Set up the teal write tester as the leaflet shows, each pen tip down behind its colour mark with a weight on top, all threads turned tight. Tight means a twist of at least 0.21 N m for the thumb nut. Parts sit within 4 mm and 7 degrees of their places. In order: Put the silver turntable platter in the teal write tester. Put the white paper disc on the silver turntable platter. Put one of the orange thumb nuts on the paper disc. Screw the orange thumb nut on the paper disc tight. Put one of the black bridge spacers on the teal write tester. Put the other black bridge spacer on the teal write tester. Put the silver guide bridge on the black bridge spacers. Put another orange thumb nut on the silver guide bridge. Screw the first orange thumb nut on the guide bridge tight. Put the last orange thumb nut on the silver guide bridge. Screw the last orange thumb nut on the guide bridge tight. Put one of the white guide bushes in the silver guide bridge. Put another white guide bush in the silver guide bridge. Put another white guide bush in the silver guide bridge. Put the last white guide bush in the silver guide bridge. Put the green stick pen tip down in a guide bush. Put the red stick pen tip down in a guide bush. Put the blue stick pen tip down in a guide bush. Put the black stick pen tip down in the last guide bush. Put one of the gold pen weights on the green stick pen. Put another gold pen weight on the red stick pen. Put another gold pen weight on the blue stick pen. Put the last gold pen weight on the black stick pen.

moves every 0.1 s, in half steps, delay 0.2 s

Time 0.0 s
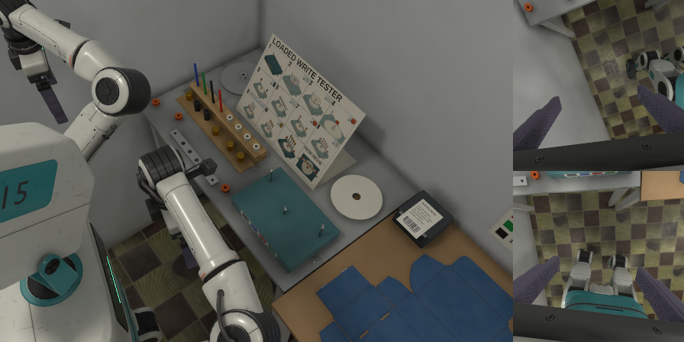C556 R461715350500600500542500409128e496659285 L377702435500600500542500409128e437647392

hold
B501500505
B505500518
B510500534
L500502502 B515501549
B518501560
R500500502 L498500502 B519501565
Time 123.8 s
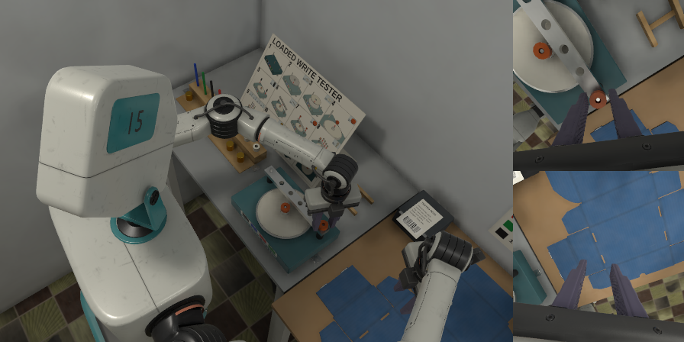C556 R584739324500600501512501401040e543673260 L548764383500600500592500539035e482694419

L500500500500390500500
L500500500500390500500
L500500500500390500500
L500500500500390498500
L500500500500390498500
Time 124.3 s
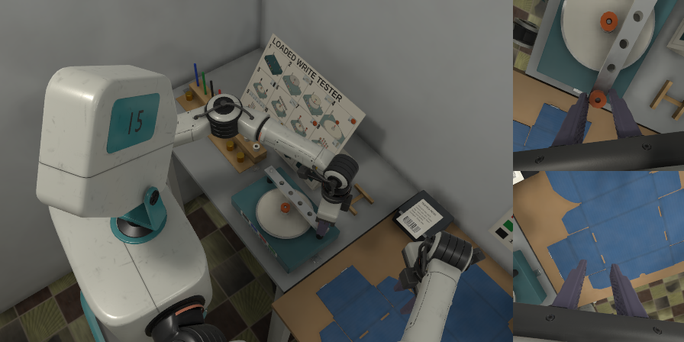C556 R584739324500600501512501401040e543673260 L548765383499600500513500599035e482694419

L500500500500390500500
L500500500500390502500e501490494
L500500500500390500500
L500500500500388500500
L500500500500390500500
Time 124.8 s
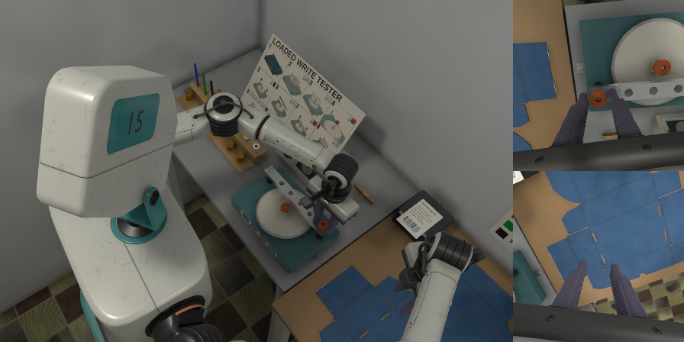C556 R584739324500600501512501401040e543673260 L548765383500600500421500561035e482692419

L500500500500390500500
L500500500500390500500
L500500500500390500500
L500500500500414500500
L498500500500458500500
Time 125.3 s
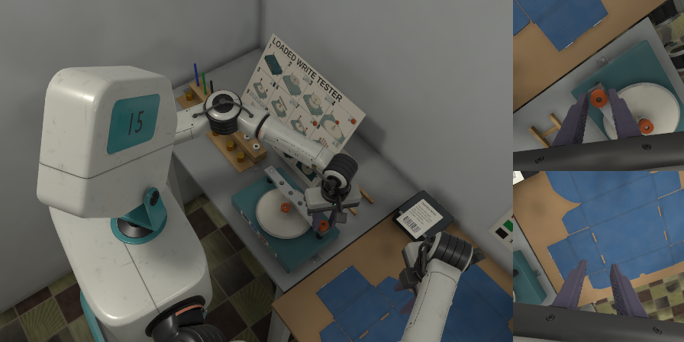C556 R584739324500600501512501401040e543673260 L548765383500600500407500463035e482690419

hold
L500500500
L500500500500502502465
hold
L500500500500500500500
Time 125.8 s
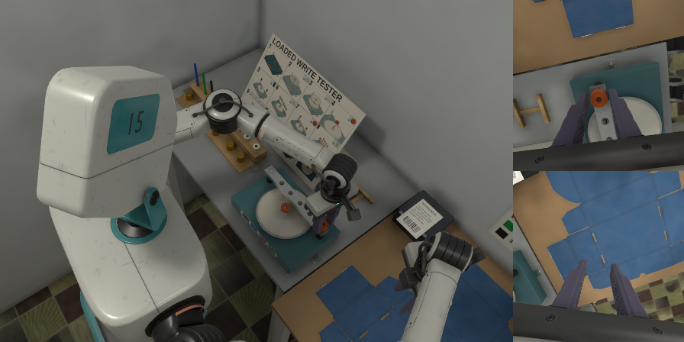C556 R584739324500600501512501401040e543673260 L548765383500600500416500446035e482690419

hold
hold
hold
L502500500500524500500
L502500500500570500500
L500500500500600500500
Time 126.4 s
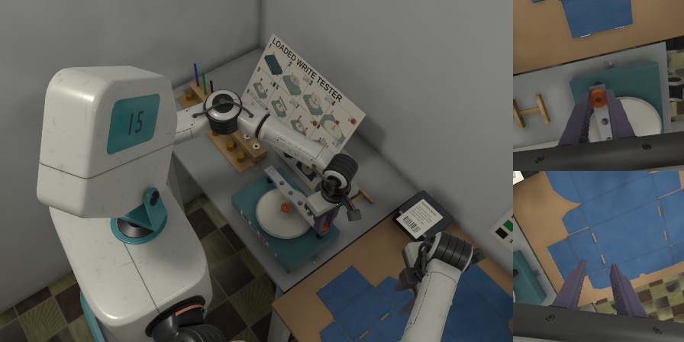C556 R584739324500600501512501401040e543673260 L548765383500600500414500448025e482690418

L500500500500610500500
L500500500500610500500
L500500500500610500500
L500500500500610500500
L500500500500612500500
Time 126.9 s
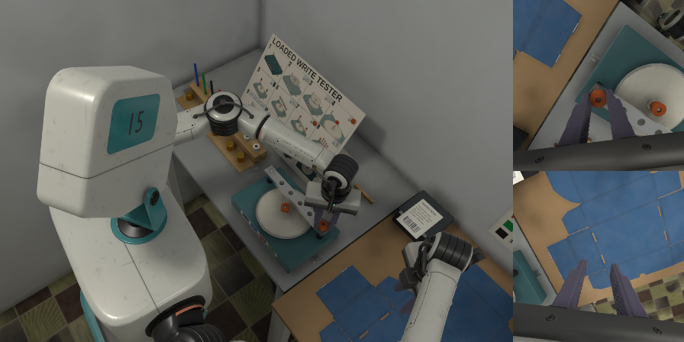C556 R584739324500600501512501401040e543673260 L548765383500600500408499539025e482692418

L500500500500612500500
L500500500500610500500
L500500502500610500500
L500500502500610500500
L500500502500610500500
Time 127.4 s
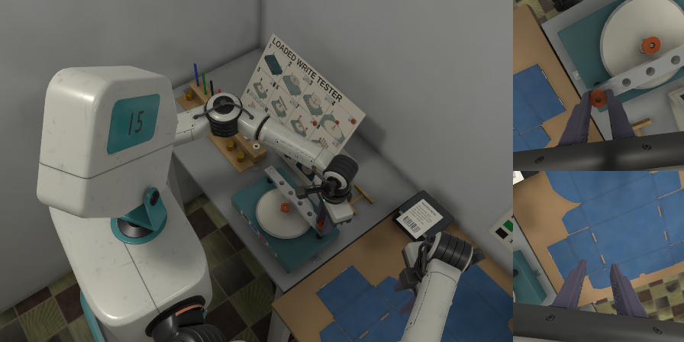C556 R584739324500600501512501401040e543673260 L548765383500600501487500599025e482693419

L500500502500610500500
L500500502500612500500
L500500502500612500500
L500500502500610500500
L500500502500610500500
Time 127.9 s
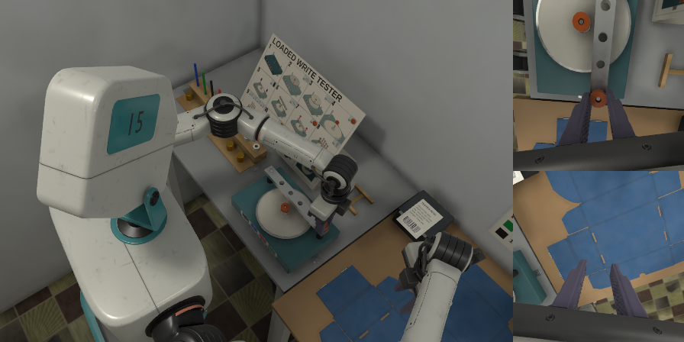C556 R584739324500600501512501401040e543673260 L548765382500600500579500561025e482694419

L500500502500610500500
L502500502500610500500
L502500502500610500500
L502500502500612500500
L502500502500612498500
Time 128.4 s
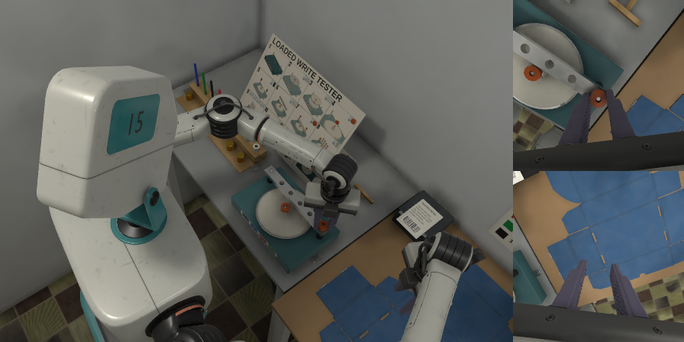C556 R583739324500600501512501401040e543673260 L548765382500600500593500462025e482695419

L502500502500610498500
L502500502500610500500
L502500502500610500500
L502500502500586500500
L502500500500542500500
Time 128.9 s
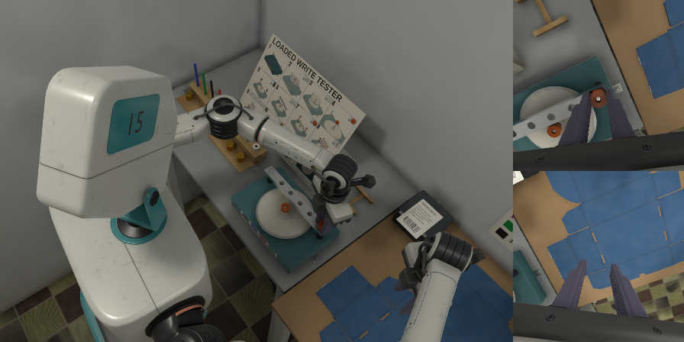C556 R583739324500600501512501401040e543673260 L547765382500600500514500401025e482696419

hold
hold
L502500500500498500510
hold
hold
hold
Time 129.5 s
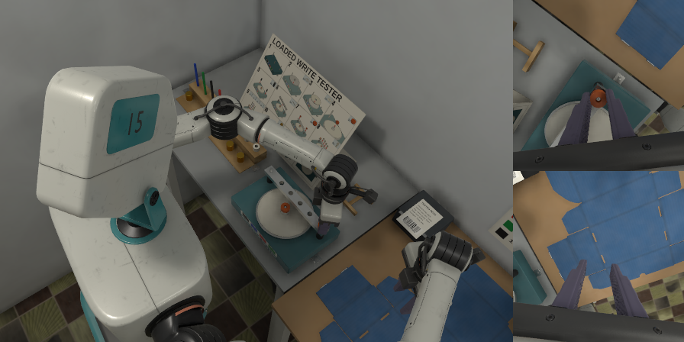C556 R583739324500600501512501401040e543673260 L547765383500600500485500401025e482696419

L500500500500492500500
L500500500500454500500
L500500500500412500500
L500500500500394500500
L500500500500390500500
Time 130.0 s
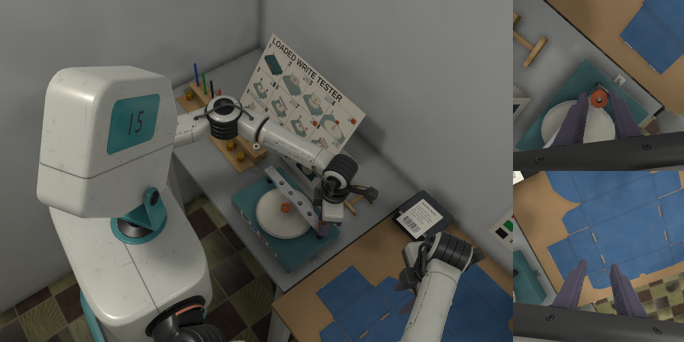C556 R584739324500600501512501401040e543673260 L548765383500600500509500400035e482696419

L500500500500388500500
L500500500500388500500
L500500500500390500500
L500500500500390500500
L500500500500390500500
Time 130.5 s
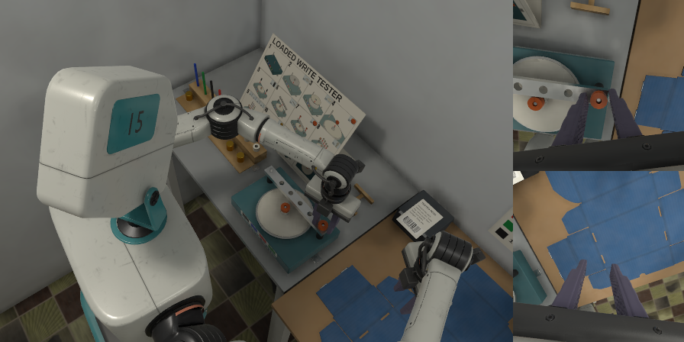C556 R584739324500600501512501401040e543673260 L548765383500600500591500458035e482695419

L500500500500390500500
L500500500500390498500
L500500500500388498500
L500500500500388500500
L500500500500390500500
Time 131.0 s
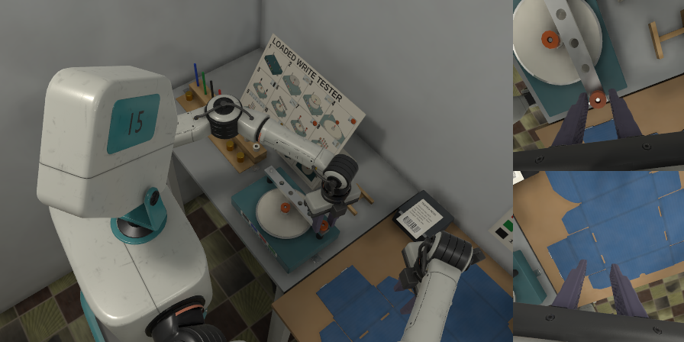C556 R584739324500600501512501401040e543673260 L548765383500600500582499557035e482694419

L500500500500390500500
L500500500500390500500
L500500500500390500500
L500500498500390500500
L500500500500388500500e500488498
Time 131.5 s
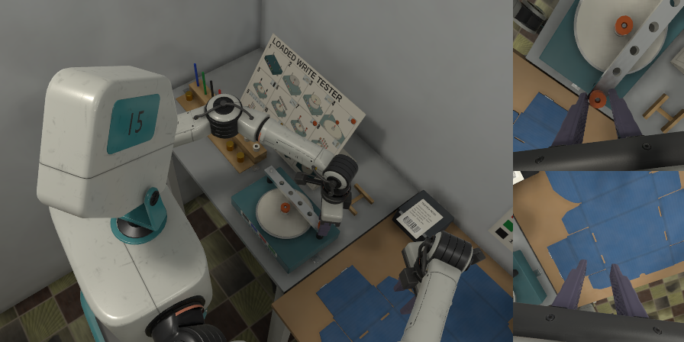C556 R584739324500600501512501401040e543673260 L548765383500600500492500600035e482694419

L500500500500388500500
L498500500500390500500
L500500500500390500500
L500498500500390500500
L500500500500390500500
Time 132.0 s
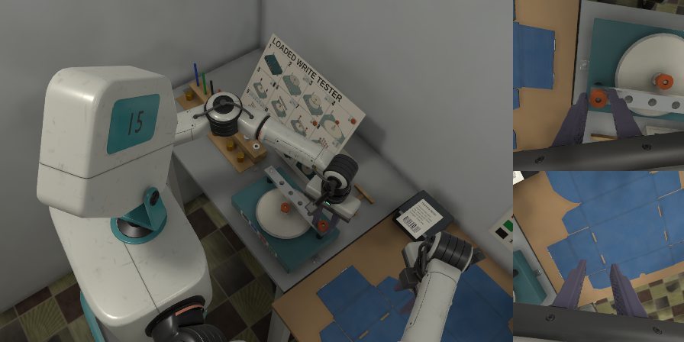C556 R584739324500600501512501401040e543673260 L548765383500600500410500543035e482692419

L500500500500388500500
L500500500500396500500
L500500500500436500500
L500500500500478502500
hold
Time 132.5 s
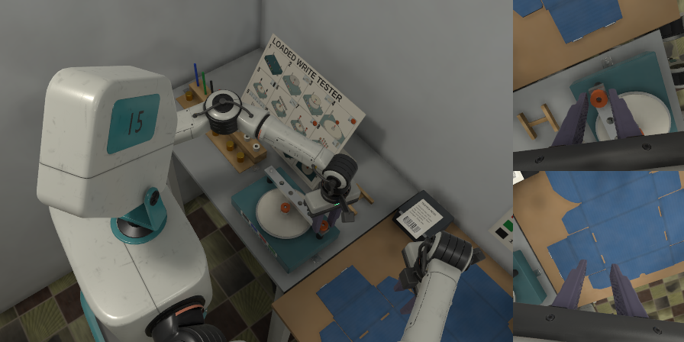C556 R584739324500600501512501401040e543673260 L548765383500600500414500449035e482690419

L500500500500500500465
hold
L500500500
hold
hold
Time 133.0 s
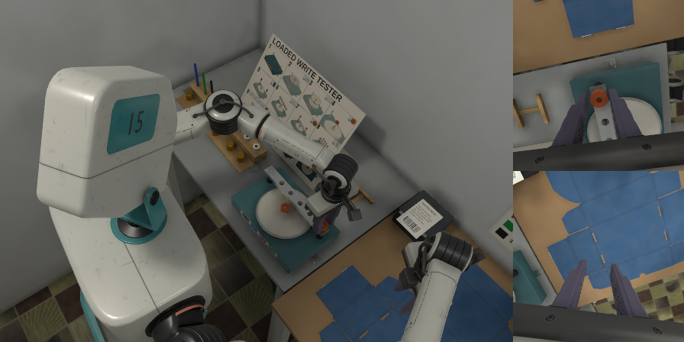C556 R584739324500600501512501401040e543673260 L548765383500600500416500445034e482690418

hold
L502500500500508500500
L502500500500548500500
L502500500500588500500
L500500500500606500500
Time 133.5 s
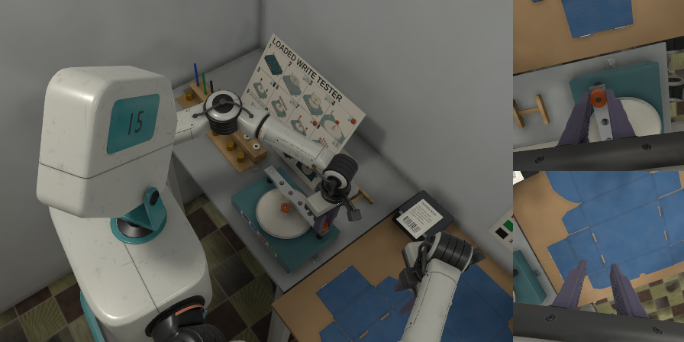C556 R583739324500600501512501401040e543673260 L548765383500600500413499451025e482691418

L500500500500612500500
L500500500500612500500
L500500500500610500500
L500500500500610500500
L500500500500612500500
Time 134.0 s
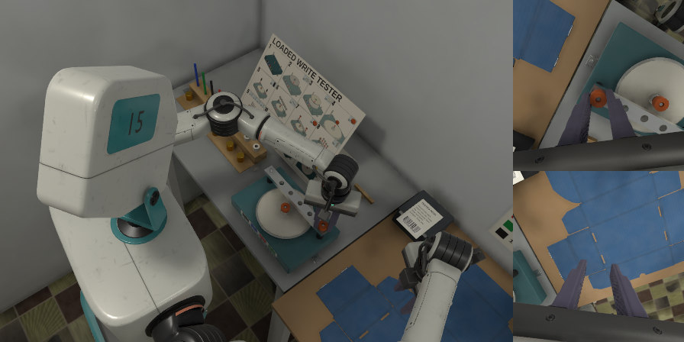C556 R584739324500600501512501401040e543673260 L548765383499600500412499547025e482692418

L500500500500612500500
L500500500500610500500
L500500502500610500500
L500500502500610500500
L500500502500610500500
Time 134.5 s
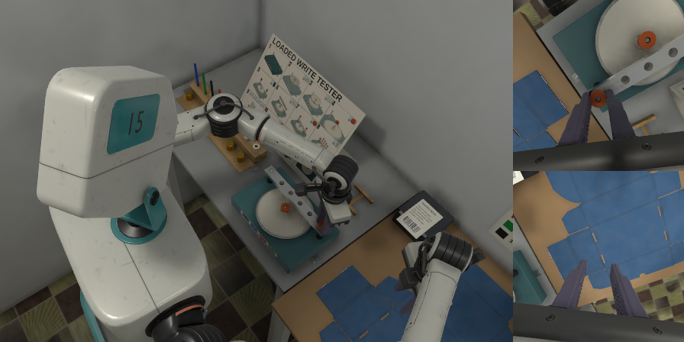C556 R584739324500600501512501401040e543673260 L548765383500600501497499600025e482693419

L500500502500610500500
L500502502500612502500
L500502502500612500500
L500500502500610500500
L500502502500610500500
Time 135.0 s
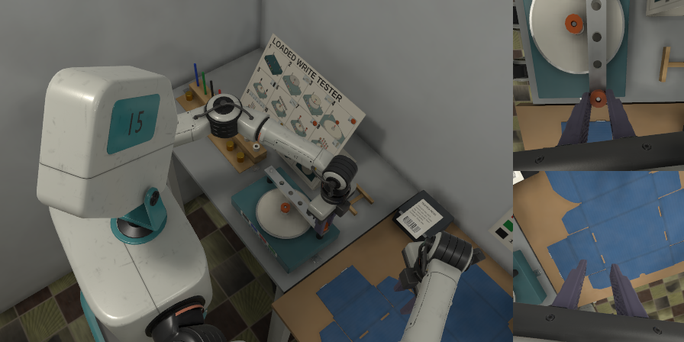C556 R584739324500600501512501401040e543673260 L548765382500600500585500553025e482694419

L500502502500610500500
L502502502500610500500
L502502502500610500500
L502502502500610500500
L502502502500612500500
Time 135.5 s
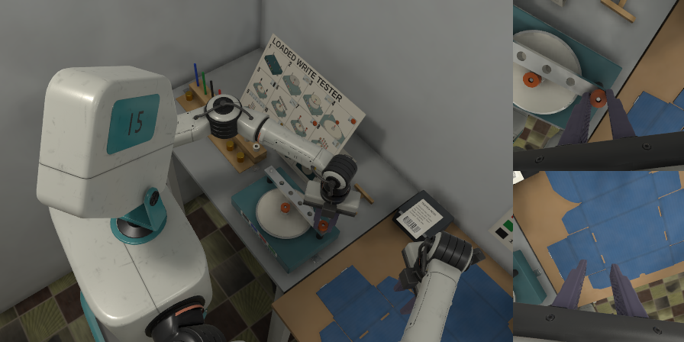C556 R583739324500600501512501401040e543673260 L548765382500600500588500453025e482695419

L502502502500612498500
L502502502500610498500
L502502502500602500500
L502502502500564500500
hold
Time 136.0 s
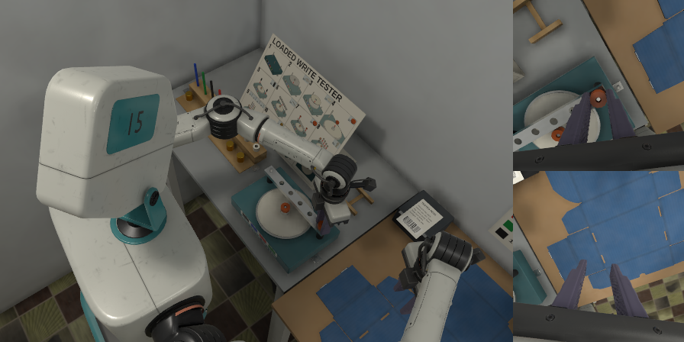C556 R583739324500600501512501401040e543673260 L547765382500600500505500400025e482696419

L502500500500504500500
hold
hold
L502500500500498500510
hold
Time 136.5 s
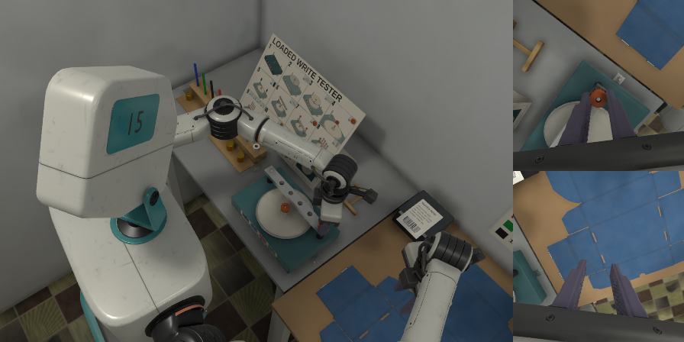C556 R583739324500600501512501401040e543673260 L547765383500600500486500401025e482696419

hold
hold
L500500500500494500500
L500500500500456500500
L500500500500418500500
L500500500500400500500
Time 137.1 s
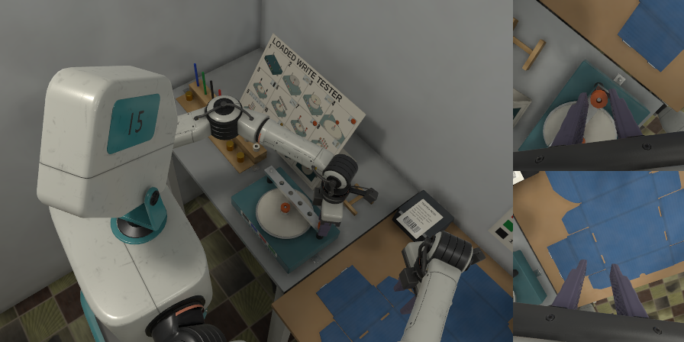C556 R584739324500600501512501401040e543673260 L548765383500600500500500400035e482696419

L500500500500396500500
L500500500500396500500
L500500500500396500500
L500500500500396500500
L498500500500396500500
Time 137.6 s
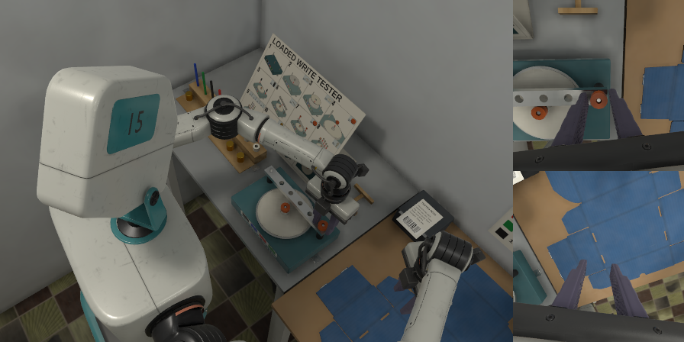C556 R584739324500600501512501401040e543673260 L548765383500600500582500443035e482695419

L498500500500396500500
L500502500500396500500
L500502500500396500500
L500500498500396500500
L500498500500396500500
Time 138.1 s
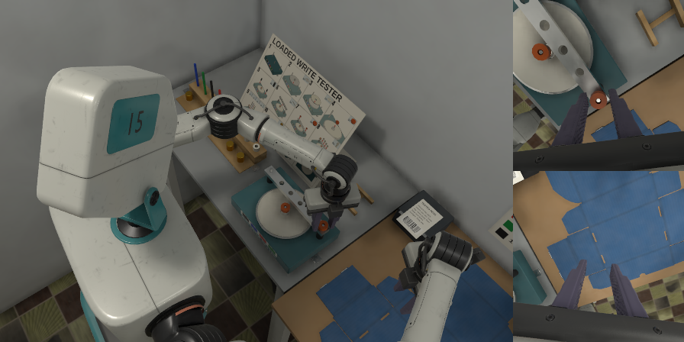C556 R584739324500600501512501401040e543673260 L548765383500600500593500537035e482695419

L500500500500396500500
L502500500500396500500
L502500500500396500500
L500500500500396500500
L498500500500396500500
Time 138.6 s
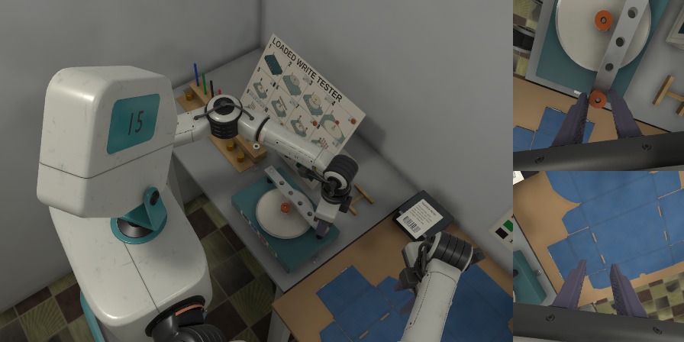C556 R584739324500600501512501401040e543673260 L548765383500600500521500598035e482694419

L500500500500396500500
L500500500502396500500
L500500500502396500500
L500500500500398500500
L500500500500398500500e498490502
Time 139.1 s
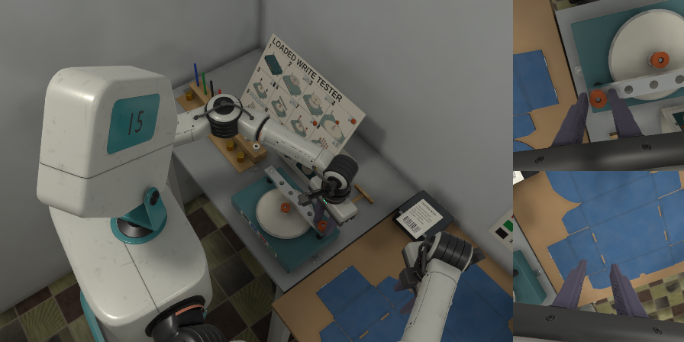C556 R584739324500600501512501401040e543673260 L548765383499600500430499572035e482694418

L500500500500404500500
L500500500500438500500
hold
hold
L500500500500500500465
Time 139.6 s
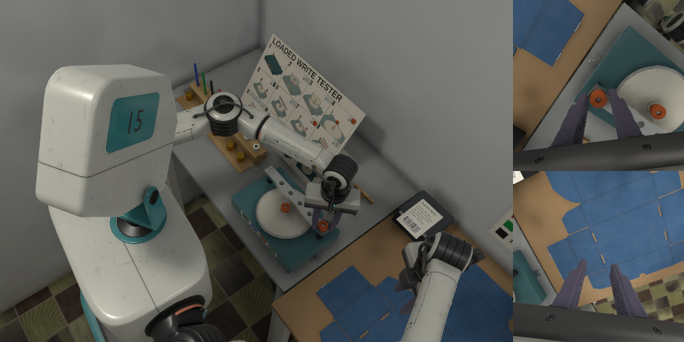C556 R584739324500600501512501401040e543673260 L548765383500600500401500514035e482692419

hold
hold
hold
L500500500500508500500
L500500500500546500500
L500500500500584500500
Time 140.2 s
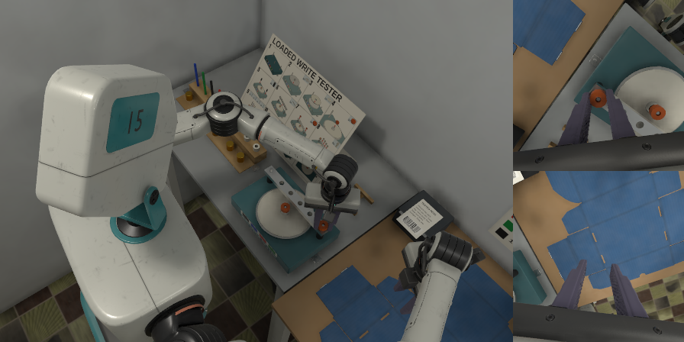C556 R584739324500600501512501401040e543673260 L548765383500600500401500514025e482692419

L500500500500602500500
L500500500500604500500
L500500500500604500500
L498500500500606500500
L498500500500606500500
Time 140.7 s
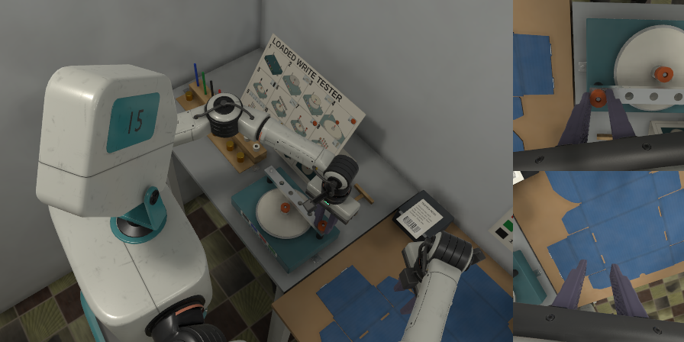C556 R584739324500600501512501401040e543673260 L548765383499600500443499582025e482693418

L498500502500606500500
L498500502500604500500
L498500502500604500500
L500500502500606500500
L500500502500606500500
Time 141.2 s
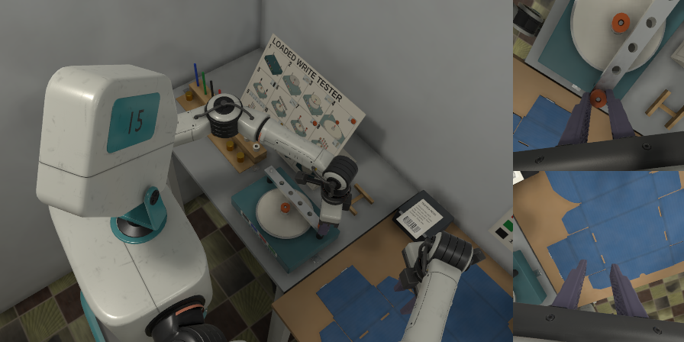C556 R584739324500600501512501401040e543673260 L548765382500600500537499593025e482694419

L500500502500604500500
L499500504500604500500
L499500504500606500500
L499500504500606500500
L501500504500604500500
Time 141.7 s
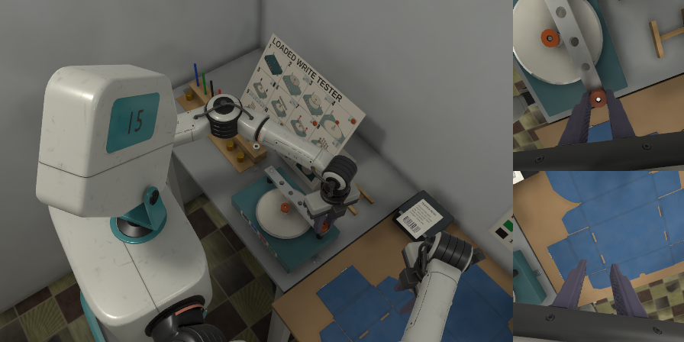C556 R584739324500600501512501401040e543673260 L548765382500600500598500519025e482695419

L501500504500604500500
L502500502500606500500
L502500502500606498500
L502500502500604498500
L502500502500600498500
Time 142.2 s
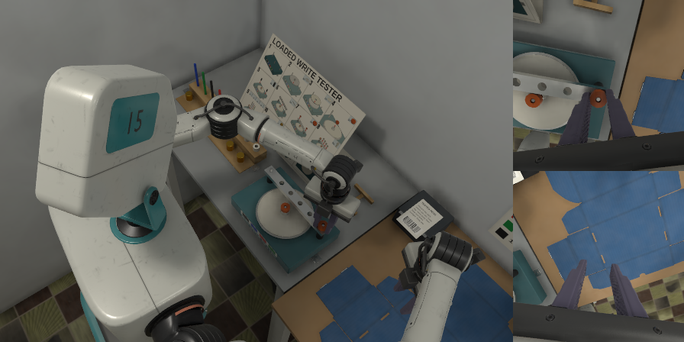C556 R583739324500600501512501401040e543673260 L547765382500600500570500428025e482696419

L502500502500566500500
hold
hold
hold
L500500502500504498516
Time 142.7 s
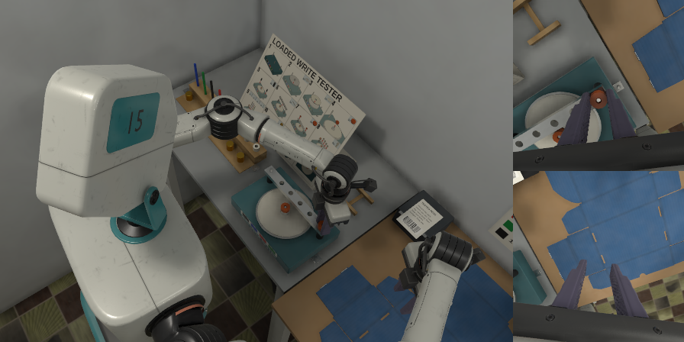C556 R584739324500600501512501401040e543673260 L548765383500600499522499402026e482696419

hold
hold
hold
hold
hold
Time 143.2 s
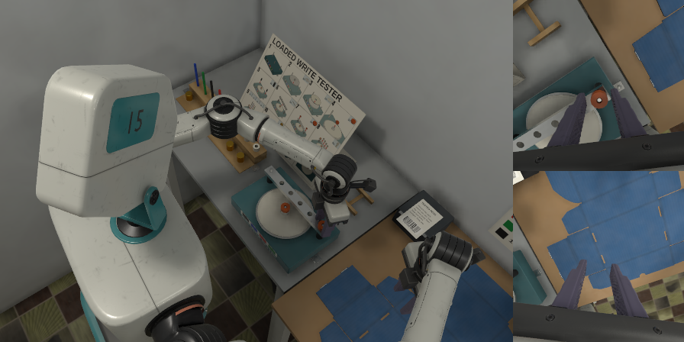C556 R584739324500600501512501401040e543673260 L548766383500600499521499402042e482696420

hold
hold
hold
L500500498
hold
L500500498
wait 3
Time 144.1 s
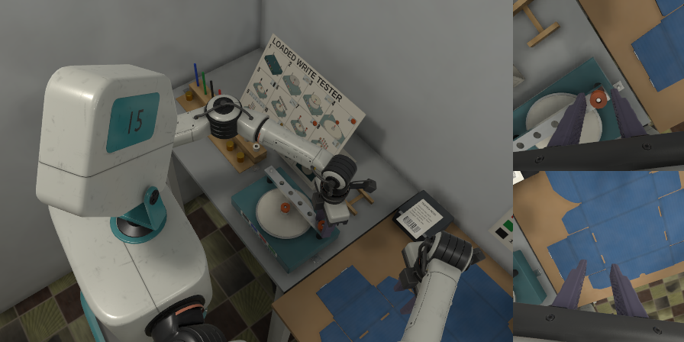C556 R584739324500600501512501401040e543673260 L548765382501600500520499402042e482696420

L500488500
L500474500
L497454503502494502500
L489442512502486502500
L469456530501476504500
L450480550501466504500
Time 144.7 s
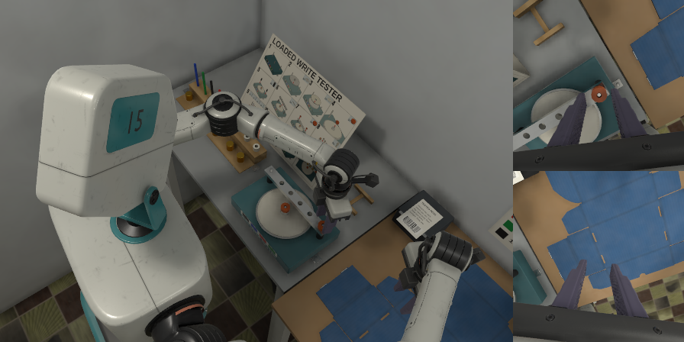C556 R584739324500600501512501401040e543673260 L547756383500600500525500403042e481691420

L439496562501462504500
L434500565501464506500
L434500565503464507500
L434500565503462507500
L434500565503462507500
